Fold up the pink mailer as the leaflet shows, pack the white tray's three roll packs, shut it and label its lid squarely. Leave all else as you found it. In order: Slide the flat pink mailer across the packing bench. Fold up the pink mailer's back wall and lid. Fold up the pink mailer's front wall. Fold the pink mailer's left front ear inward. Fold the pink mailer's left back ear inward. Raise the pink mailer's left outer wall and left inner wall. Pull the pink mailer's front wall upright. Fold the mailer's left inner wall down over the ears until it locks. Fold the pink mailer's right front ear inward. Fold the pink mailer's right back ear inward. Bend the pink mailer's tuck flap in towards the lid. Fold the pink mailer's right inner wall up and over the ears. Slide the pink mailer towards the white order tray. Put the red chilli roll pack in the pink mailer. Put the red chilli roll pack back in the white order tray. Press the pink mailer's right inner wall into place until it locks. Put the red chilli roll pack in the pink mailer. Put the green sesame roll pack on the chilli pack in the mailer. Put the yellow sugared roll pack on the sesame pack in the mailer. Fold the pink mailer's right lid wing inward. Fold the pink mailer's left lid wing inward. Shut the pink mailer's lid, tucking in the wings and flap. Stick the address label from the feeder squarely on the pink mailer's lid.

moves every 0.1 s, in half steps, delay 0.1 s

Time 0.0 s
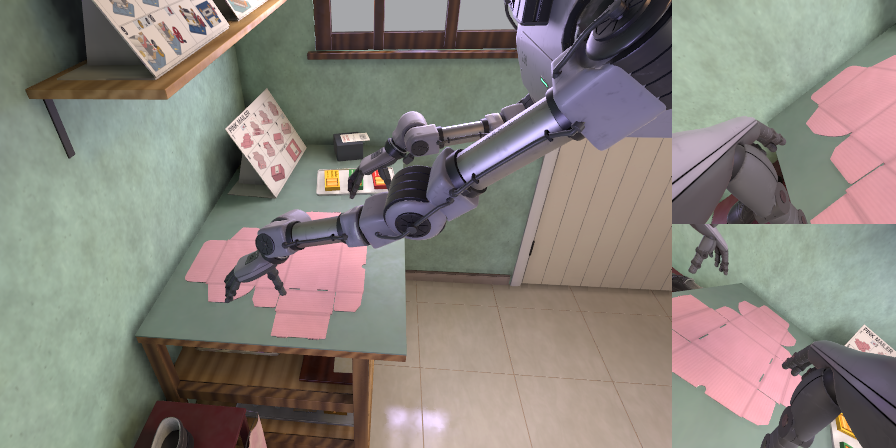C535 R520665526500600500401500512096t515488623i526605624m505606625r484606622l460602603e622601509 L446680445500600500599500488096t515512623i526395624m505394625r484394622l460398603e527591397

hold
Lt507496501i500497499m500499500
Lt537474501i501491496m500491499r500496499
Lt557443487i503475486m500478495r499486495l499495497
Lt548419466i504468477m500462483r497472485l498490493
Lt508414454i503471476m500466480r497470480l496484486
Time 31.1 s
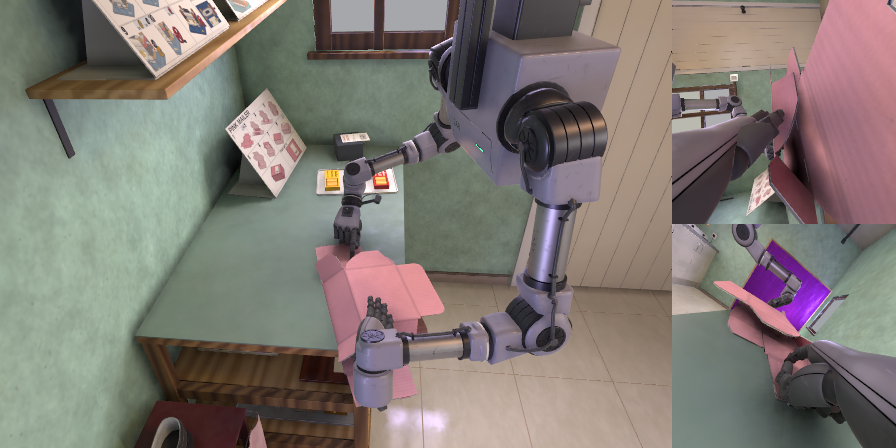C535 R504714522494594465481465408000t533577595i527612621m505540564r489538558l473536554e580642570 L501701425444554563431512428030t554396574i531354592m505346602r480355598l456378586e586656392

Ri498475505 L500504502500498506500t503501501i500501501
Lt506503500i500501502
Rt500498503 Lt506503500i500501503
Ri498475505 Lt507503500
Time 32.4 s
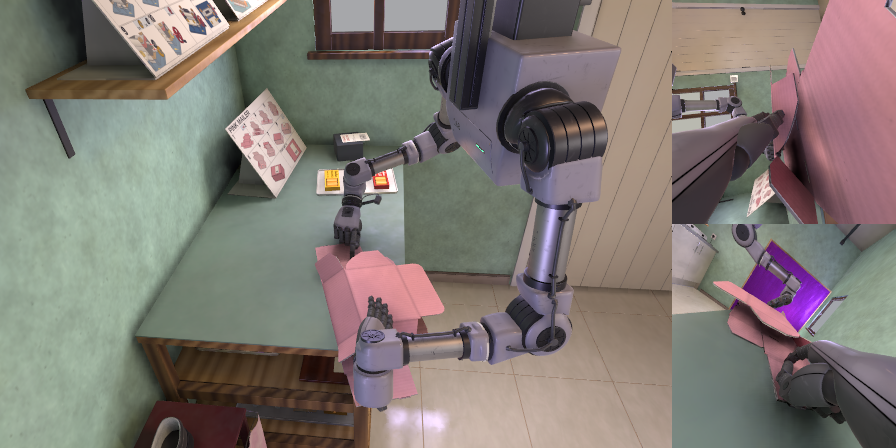C535 R504714522494593465481464409000t533578595i527611621m505540564r489538558l473536554e580642570 L502701425444554563431512429030t554396574i531355595m505346602r480355598l456378586e586656392

Ri497473506 Lt508504500i499503504
hold
hold
Lt507502500
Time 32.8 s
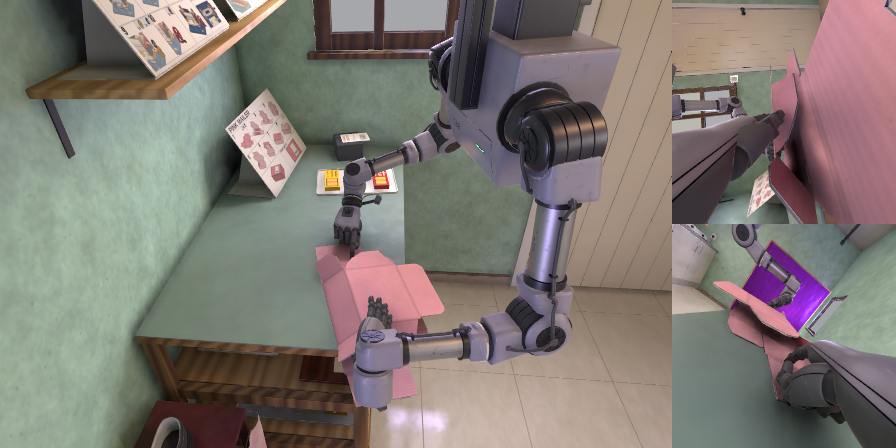C535 R504714522493593465481464409000t533578595i527611621m505540564r489538558l473536554e580642570 L502701425444554563431512429031t554396574i531355595m505346602r480355598l456378586e586656392

Rt500499501 Lt508503499i499503504
Ri497472506 Lt511504499i499504504
Lt507503499
Lt510504499
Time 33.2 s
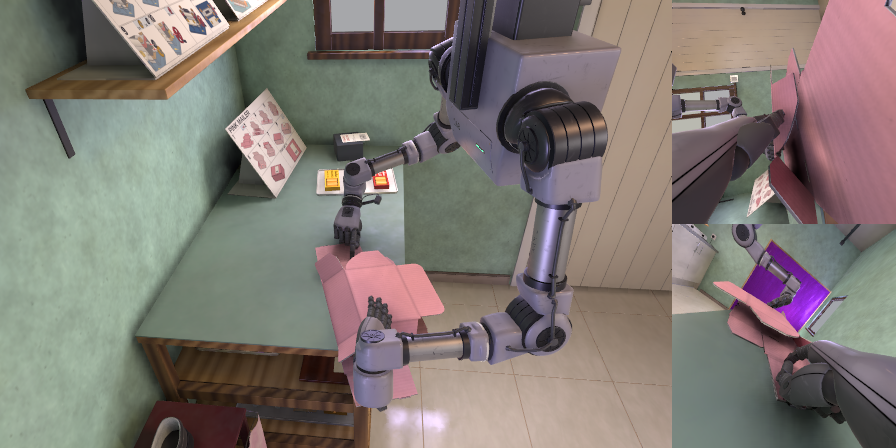C535 R504714522493593465481464409000t533578595i527611621m505540564r489538558l473536554e580642570 L502701425444554563431512429030t555396574i530355596m505346602r480355598l456378586e586656392

Li499505505
Rt500499500 Lt504501500i499506505
Ri497471506 Lt502500501
Lt500500501i499504504
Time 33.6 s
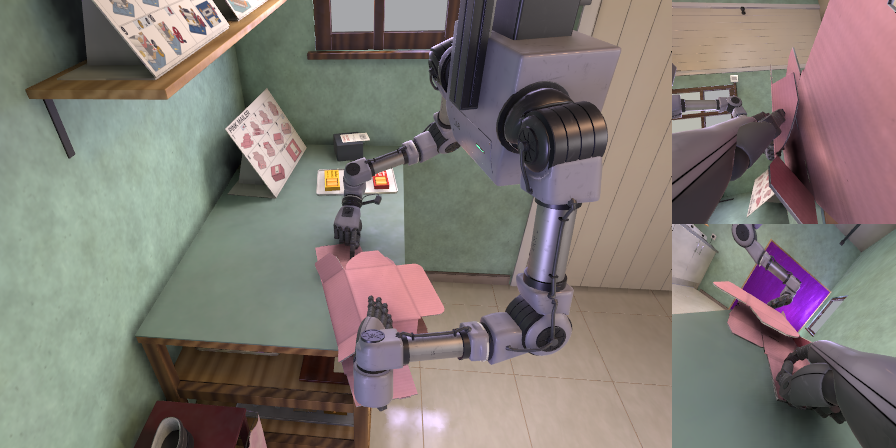C535 R504714522493593465481464409000t533578594i527611621m505540564r489538558l473536554e580642570 L502701425444554563431512429030t555397574i530357596m505346602r480355598l456378586e586656392

Lt502501501i499502503
Lt500501500
Li499503504
Li499504505
Ri497471506 Lt501500500i499505506
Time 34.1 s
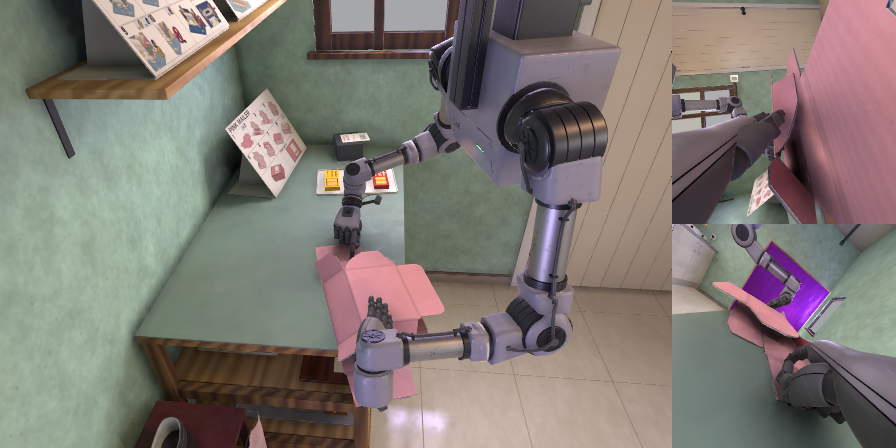C535 R504714522493593464481464409000t533578594i527611621m505540564r489538558l473536554e580642570 L502701425444554563431512429030t555397574i530357596m505346602r480355598l456378586e586656392

Lt502500500i499506506
Ri497470505 Lt496498501i499505506
L494498502500496506500t500500501i499505505
Rt500500501 L480464497502494508500t498499500
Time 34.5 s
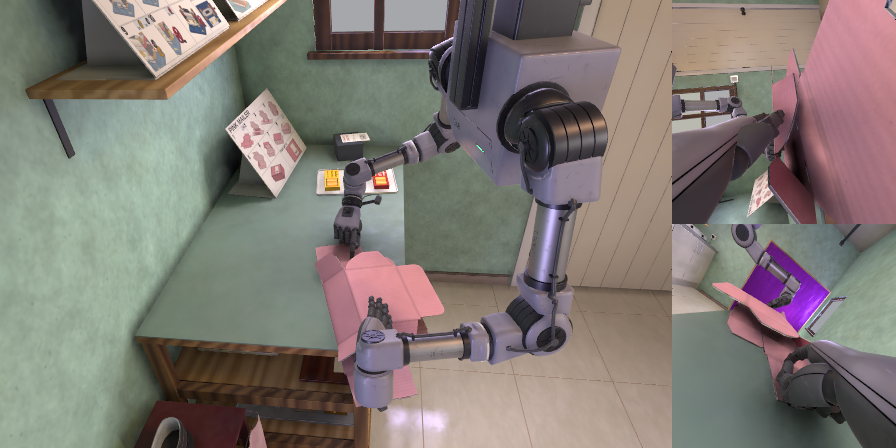C535 R504714522493593464481464409000t533578594i526610621m505540564r489538558l473536554e580642570 L502701425444554563431512429029t553396574i530357598m505346602r480355598l456378586e586656392

L462424492507492510500t499500500
L445406485513490515500i499503503
L433412480519488515500t499500500i500498498
Ri497471506 L423426477521486515500i500496496
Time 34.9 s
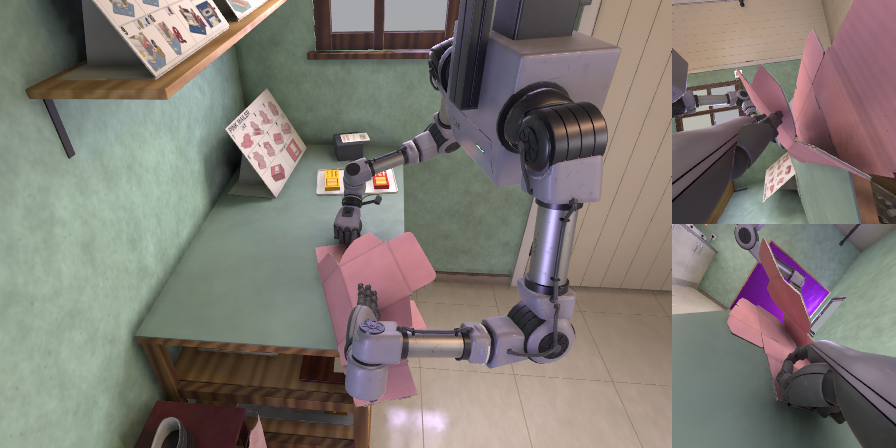C535 R504714522493593464481464409000t533578595i526610621m505540564r489538558l473536554e580642570 L493687423438546563434512426026t551395574i530362602m505346602r480355598l456378586e585655387

L412438472523482513500t502500500i501495495
L406464472522478503500t503500500
L402484470520476493500t504501500
Ri497470506 L428502463513478483500
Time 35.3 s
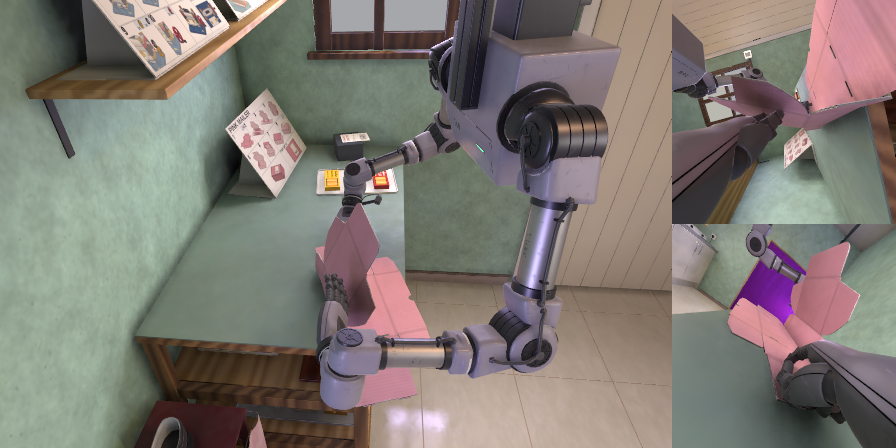C535 R504714522493593464481464409000t533578595i527611621m505540564r489538558l473536554e580642570 L475676417428533560443521420029t554395574i530357597m505346602r480355598l456378586e574653381

L459512451505478476500
Ri497469506 L490514431499478476500
L507510412497478478500
L522506401495478482500
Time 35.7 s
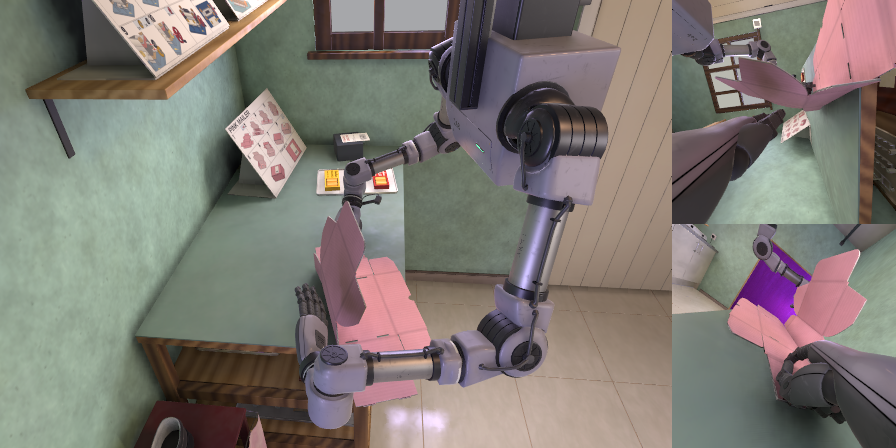C535 R504714522493593465481464409000t533578595i527611621m505540564r489538558l473536554e580642570 L467678406425542551460532414029t555396574i530357597m505346602r480355598l456378586e568651377

L532504404493480488500
L547500415493480492500
Ri497469505 L563496428490480495500
L583494451488482499500
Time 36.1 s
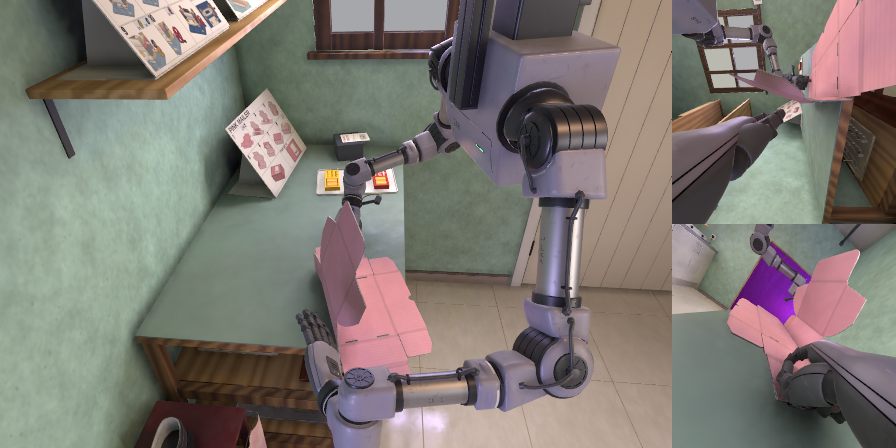C535 R503714522493593464481464409000t533578595i527611621m505540564r489538558l473536554e580642570 L474678387423551537476531408029t556396574i530357597m505346602r480355598l456378586e578644363

L590492477488484503500
Rt500500499 L562494494
L528498500
hold
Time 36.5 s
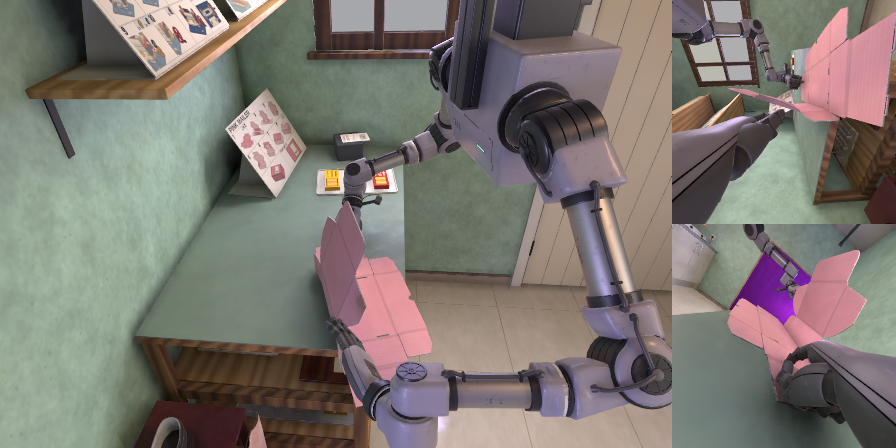C535 R504714521493593464480463409000t533578594i526610621m505540564r489538558l473536554e580642570 L488677382419553526485524404029t556396574i530357597m505346602r480355598l456378586e598632349

L500500500500500502500
hold
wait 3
L504502500
Ri497470505
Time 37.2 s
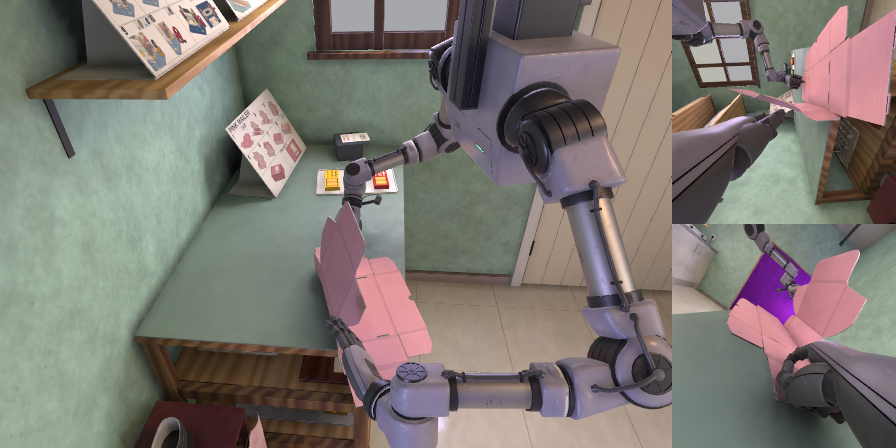C535 R504714522493593464481464409000t533578594i526610621m505540564r489538558l473536554e580642570 L488677382419552526484524404029t556396574i530357597m505346602r480355598l456378586e598631349

L504502498
Ri497471505
hold
hold
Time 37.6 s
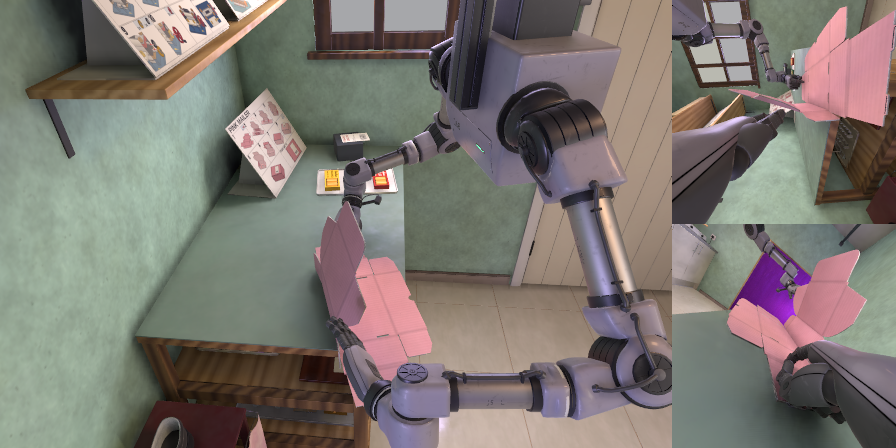C535 R504714522493593464481464409000t533578594i526610621m505540564r489538558l473536554e580642570 L488677382419552526484524404029t556396574i530357597m505346602r480355598l456378586e598631349

R504506502i497471506 L530508500499496486500
R502488500 L558518500500492472500
R502486500 L576522501498490464500
R500490504510498501500i498477503 L576524505498490464500
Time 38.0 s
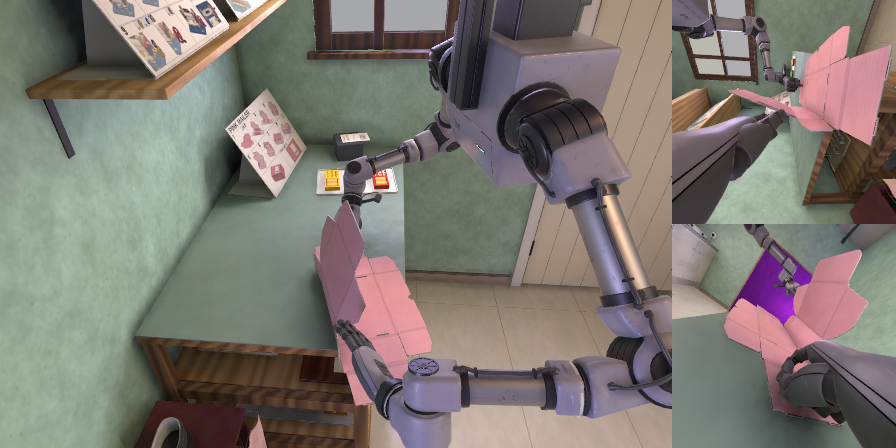C535 R503712521493594466480466408000t533578594i525598625m505540564r489538558l473536554e581641570 L496680381425562523491525404029t556396574i530357597m505346602r480355598l456378586e602627347

R490488505507490508500i498483501 L581528511500492466500
R480484501507480518500i499489501 L587534517502494466500
R475482482506476526500i500495500 L588538528502500468500
R472482460506478528500i501507499 L584540535504504472500
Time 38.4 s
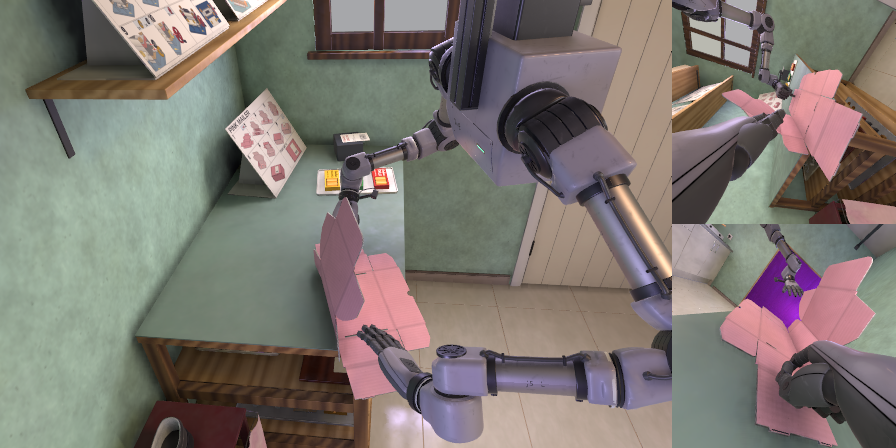C535 R501709521488594469492468406000t533577595i524584627m505540564r489538558l473536554e579641572 L513686384441579520503526404029t556396574i530357597m505346602r480355598l456378586e610617341

R474486440506480530500i502516497 L584540539505506476500
R476488436506484530500t500501500i502518497 L584540541505506478500
R483492457503490520500i501513497 L585542543505508478500
R493498484502496508500i501511497 L578540543505508480500
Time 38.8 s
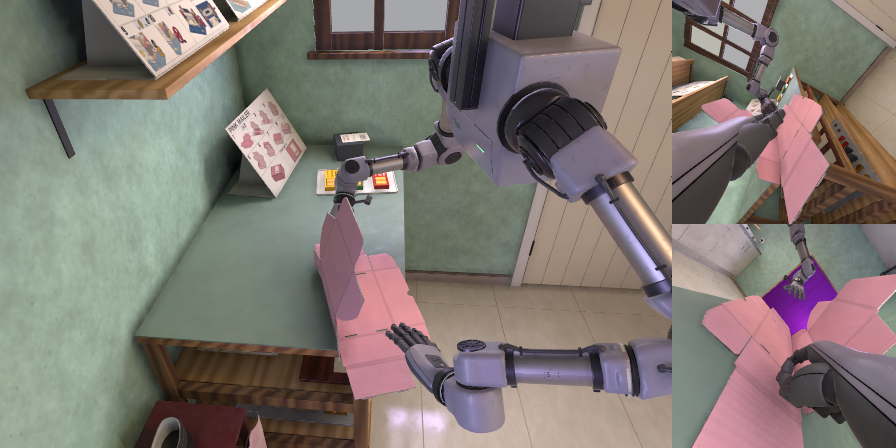C535 R495705510473591470511472405000t533578594i526602624m505540564r489538558l473536554e579647561 L531695392456586524503529404029t556396574i530357597m505346602r480355598l456378586e618617345

L548526531505506486500
hold
hold
hold
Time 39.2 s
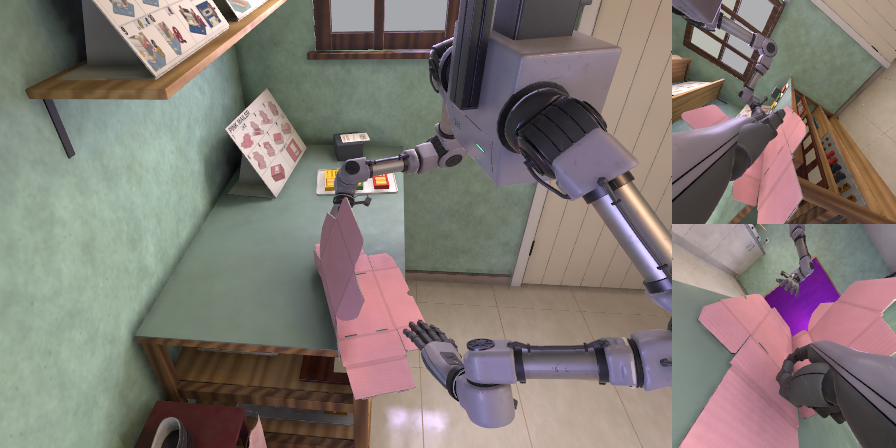C535 R494705509472591470512472405000t533578595i526610622m505540564r489538558l473536554e579648559 L540699397464589528502531405029t556396574i530357597m505346602r480355598l456378586e624621352

hold
hold
hold
R502502500 L498500500
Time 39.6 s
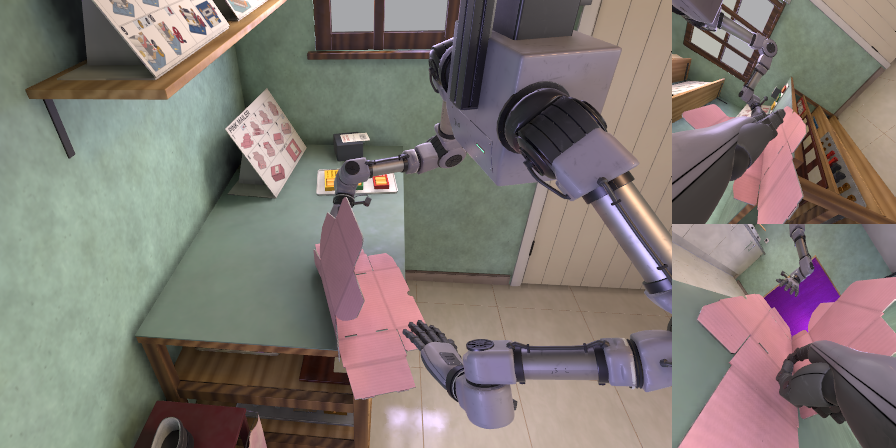C535 R494705509472591470512472405000t533578595i526610622m505540564r489538558l473536554e579648559 L540699397464589528502531405029t556396574i530357597m505346602r480355598l456378586e623621352

hold
hold
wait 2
Lt500502503i499504505m500509508r500502502
Lt499509510i499510510m500554525r503528519l502508508
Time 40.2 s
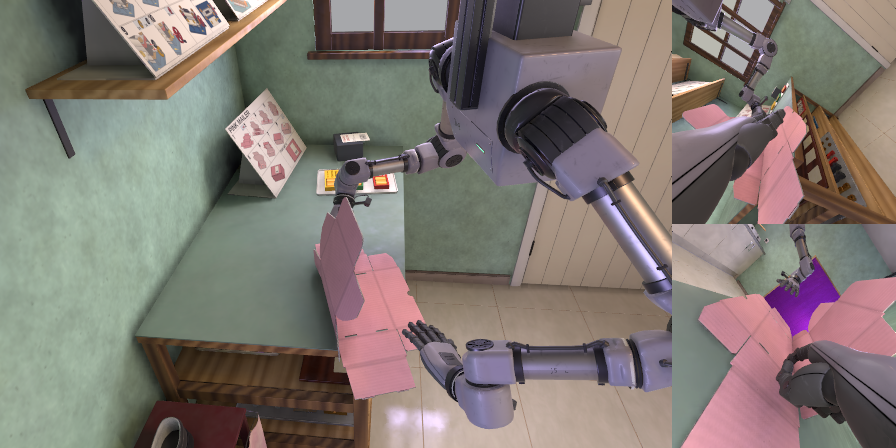C535 R494706509472591470512472405000t533578595i526610622m505540564r489538558l473536554e579648559 L540699397464589528502531405029t556396574i530357597m505346602r480355598l456378586e623621352

Lt493515515i497522518m500600503r508580517l510545519
Lt483520516i497525517m500595457r509601475l517579497
Lt481515510m500553442r505570440l514571461
Lt486508502m500512460l506534454
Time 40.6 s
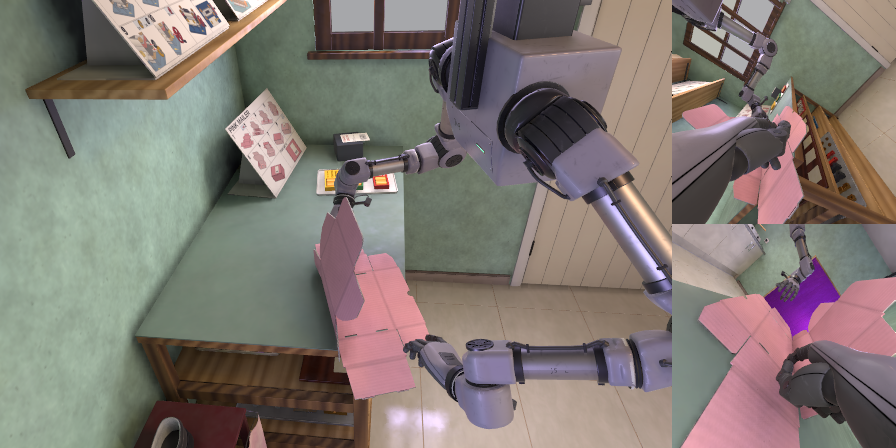C535 R494706509472591470512472405000t533578595i526610622m505540564r489538558l473536554e579648559 L540699397464589528502531405000t547411590i528378615m505448605r488439612l467429603e623621352

Lt493506502i499505503l501506475
Lt497503500m500499494r500499495l500500491
Lt499502500r500499498l500500495 B499500500
Lt500501501 B492495503
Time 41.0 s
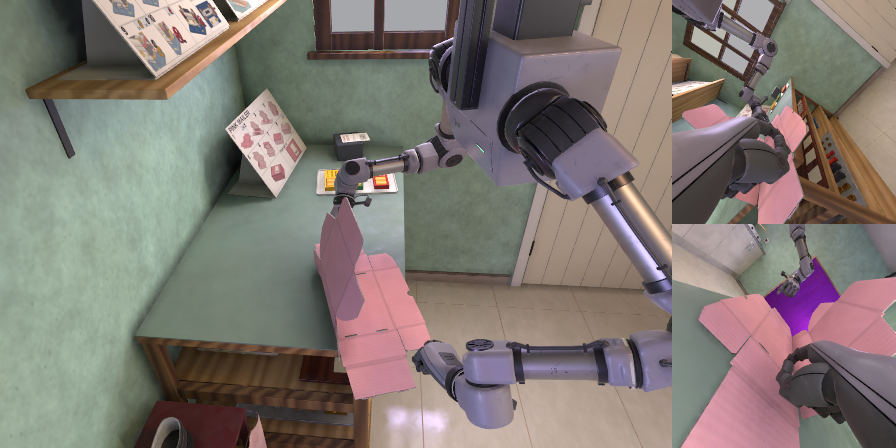C535 R494706509472591470512472405000t533578595i526610622m505540564r489538558l473536554e579648559 L540699397464589528502531405000t533421594i527389621m505460565r489463560l473464558e623621352

B480486509
B470477514
B468475515
B474480511
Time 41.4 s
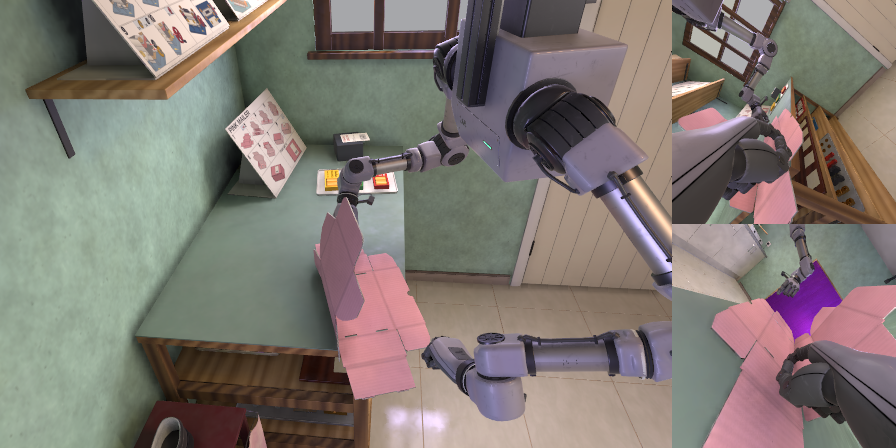C535 R499706513472591469514472405000t533578595i526610622m505540564r489538558l473536554e583648564 L547699402463589527504531405000t533422595i526389621m505459564r489462558l473464554e632621358

B487490506
hold
hold
hold
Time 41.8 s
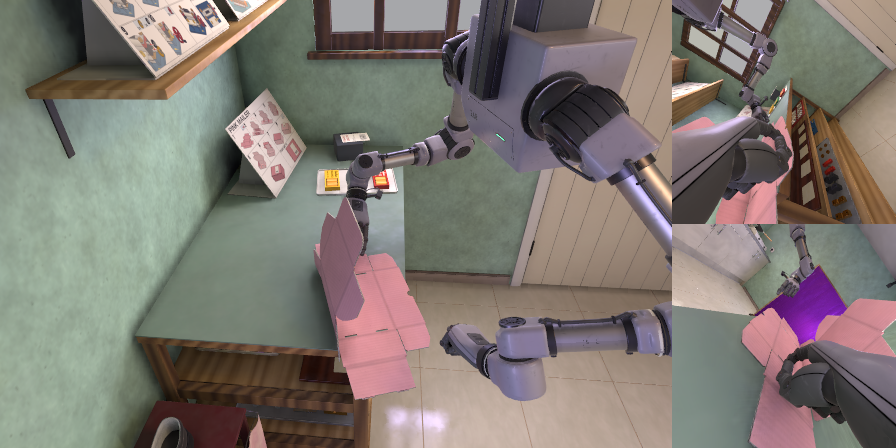C535 R505706518473591469516472405000t533578595i526610622m505540564r489538558l473536554e587648571 L555700408463589526507531405000t533422595i526389621m505459564r489462558l473464554e640621366

L504502504500500500500
hold
hold
hold
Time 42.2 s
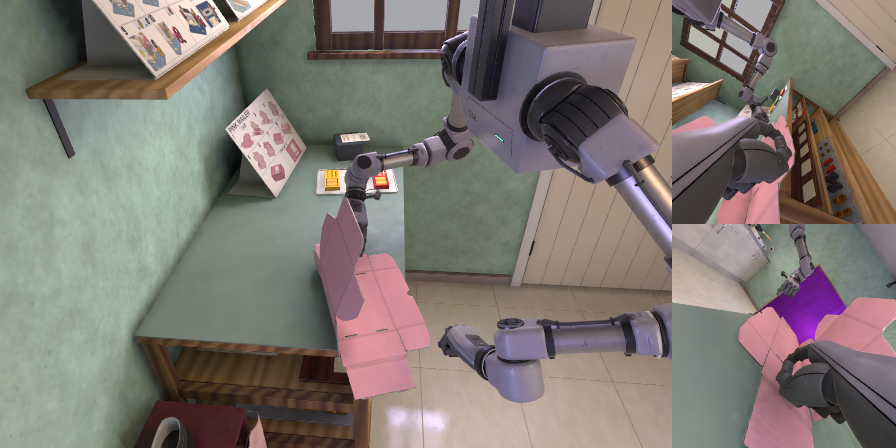C535 R504706517473591469516472405000t533578595i526610622m505540564r489538558l473536554e587648570 L554700407462589526506531405000t533422595i526389621m505459564r489462558l473464554e640621366

R500500500
hold
hold
R481498472501496508500
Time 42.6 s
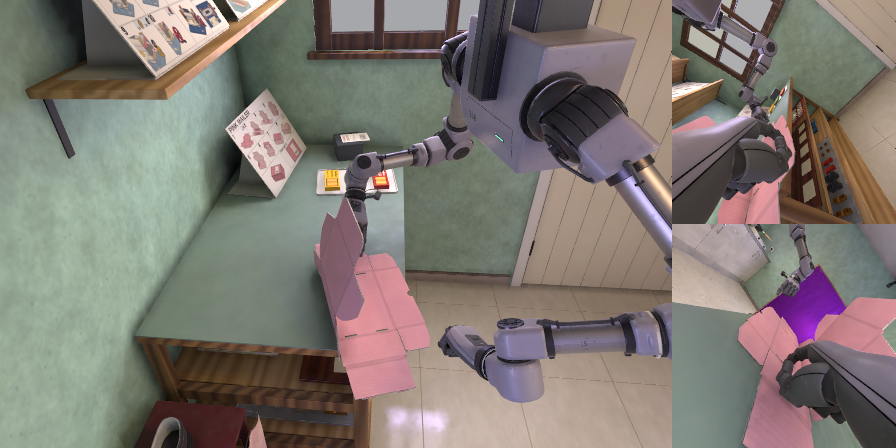C535 R504706517473591469516472405000t533578595i526610622m505540564r489538558l473536554e587648570 L554699407462589526506531405000t533422595i526389621m505459564r489462558l473464554e640621366

R464498442505492515500
R450498422506490517500
R448500424506490515500
R444506436508494505500
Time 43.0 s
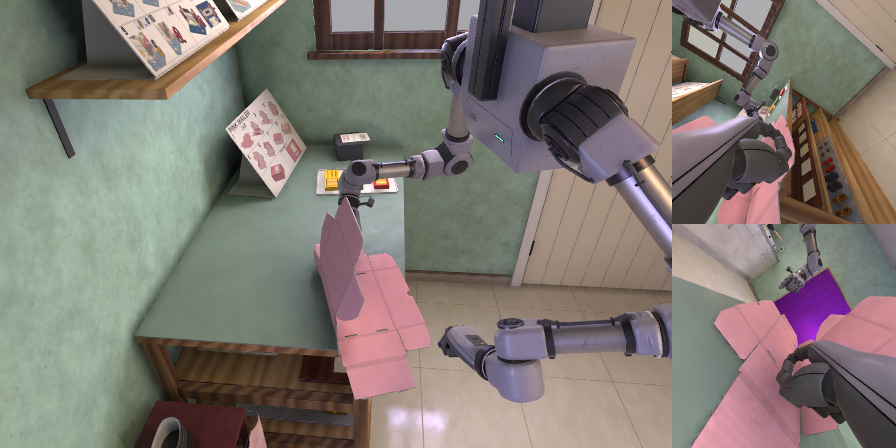C535 R497705506466589470524477406000t533578595i526610622m505540564r489538558l473536554e584654557 L554699407462589526506530405000t533422595i526389621m505459564r489462558l473464554e640621366

R445514446508498497500
R464518464505500494500
R485524486502500496500
R501534508
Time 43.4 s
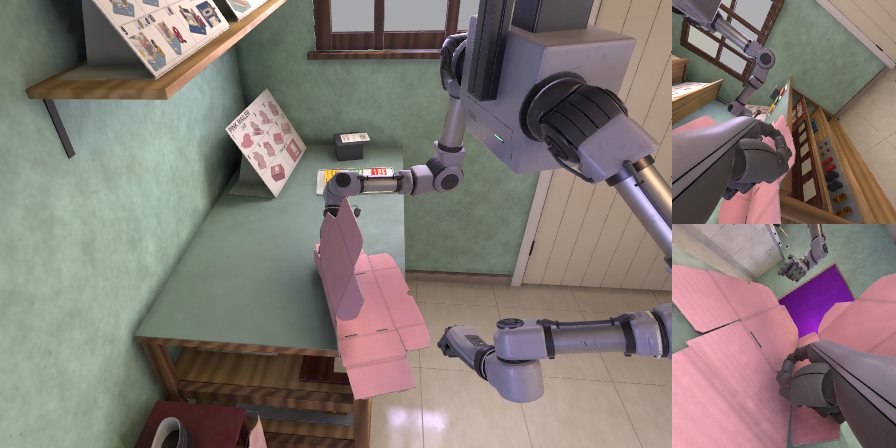C535 R487708496468591472526480405000t533578595i526610622m505540564r489538558l473536554e573658540 L554699407462589526506530405000t533422595i526389621m505459564r489462558l473464554e640621366

R503538514
R503532512i500499500
hold
Ri499491504
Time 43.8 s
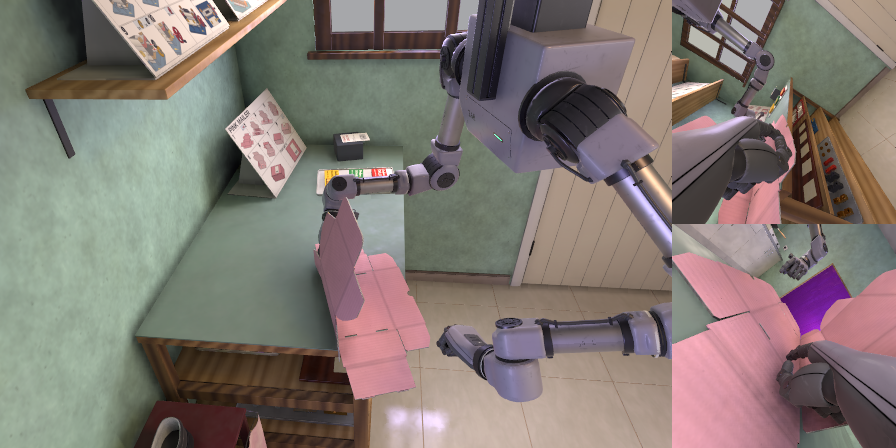C535 R486712498468590470525478406000t533578594i528620617m505540564r489538558l473536554e571658541 L554700408462589526506531405000t533422595i526389621m505459564r489462558l473464554e640621366

Ri499488506
Ri499486506 L504502504
Ri498485506 L507512533500500504500
Ri498485506 L507524565499500510500
Ri498483506 L505534583498500516500
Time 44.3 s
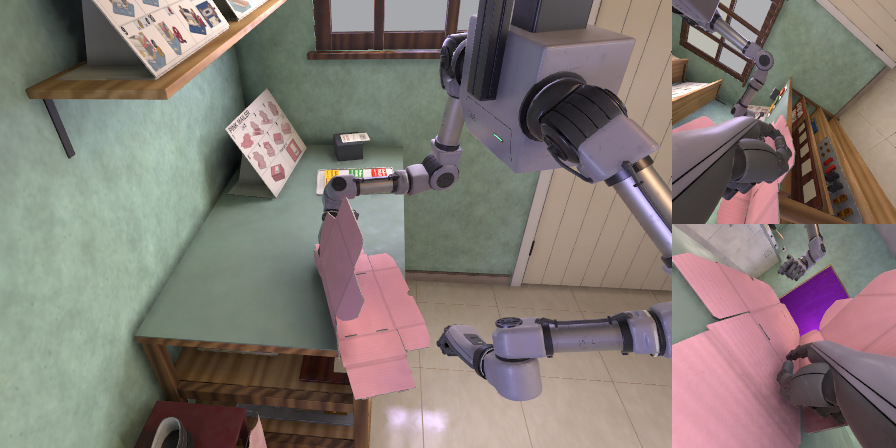C535 R487712498469590469525476406000t533578594i527618617m505540564r489538558l473536554e571658542 L554701410461588526506531405000t533422595i526389621m505459564r489462558l473464554e641624370

Ri498481507 L501538583498500520500
Ri498480507 L492546572498500522500
Ri498479507 L479548562496500524500
Ri498478508 L455544548492498519500
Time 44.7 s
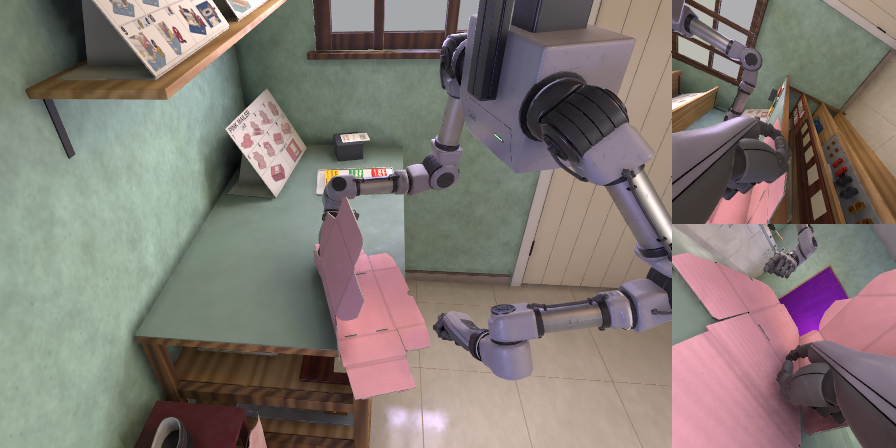C535 R487712498469590469525476406000t533578594i527618618m505540564r489538558l473536554e571658542 L554707424451584525503530405000t533422595i526389621m505459564r489462558l473464554e647638396

Ri498477508 L441524528491496513500
Ri498476508 L453484511490494501500
L474448503489494491500
Ri498477507 L474430503494494485500
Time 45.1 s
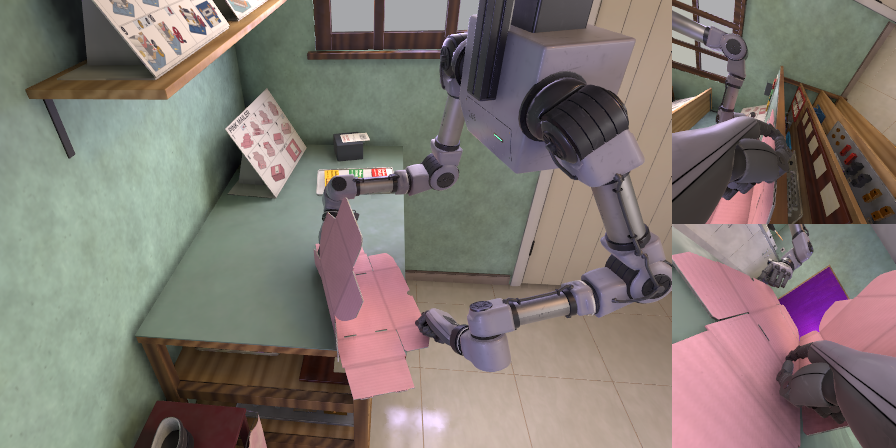C535 R487712497469590469525476406000t533578594i527617618m505540564r489538558l473536554e571658542 L543713433441579519501524403000t533422595i526389621m505459564r489462558l473464554e641646413

Ri498477507 L459432504497494486500
Ri498476507 L443444502501496488500i500498499
Ri497475507 L434456499503496488500
Ri497474507 L428474496503496490500i500498499
